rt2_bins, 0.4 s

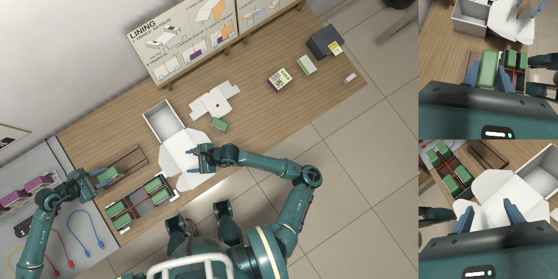R 414 -68 165, 15 70 -70, 98 -22 -1, 64. L 454 240 235, 17 -66 -73, -97 -26 1, 37. Base. Camera 324 -120 1267, 14 -4 -99, -31 -95 0

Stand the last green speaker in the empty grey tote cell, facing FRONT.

0 167 61 125 133 127 78 106 128 128 128 128 128 128 253 128 128 128
